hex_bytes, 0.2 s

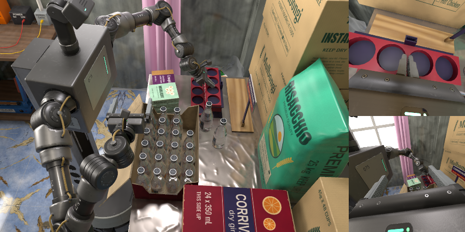R -131 727 649, 9 7 99, 99 -11 -8, 110. L 236 1167 1182, 70 71 -3, -4 0 -100, 4. Base. Camera 1279, 1 78 63, 100 -1 0

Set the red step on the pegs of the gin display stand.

8008008008008008000007D180A82A8008177FFFFC800800800
